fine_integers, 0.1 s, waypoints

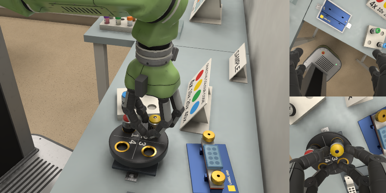R 626 -74 85, 0 -1 -100, 100 3 0, 24, tips 17 -21 146, 18 20 146, -18 7 146, -18 -7 146. L 326 199 222, 22 0 -98, 69 -71 15, 126, tips 18 74 147, 18 -74 147, -18 -74 147, -18 74 147. Camera 827 -467 481, -39 70 -60, 87 49 2
62635,-7410,8483,21780,22554,-37,2429,1673,-2063,14610,1842,1966,14624,-1842,686,14595,-1842,-707,14587,32603,19862,22210,28162,11576,3076,12610,1841,7401,14657,1842,-7410,14652,-1842,-7410,14652,-1842,7409,14653

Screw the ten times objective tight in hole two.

62629,-7310,8473,21792,22552,-37,3585,1773,-2760,14627,1842,2658,14632,-1842,1780,14595,-1842,-1731,14594,32617,19931,22158,28157,11574,3089,12610,1841,7402,14656,1842,-7410,14652,-1842,-7410,14652,-1842,7410,14652
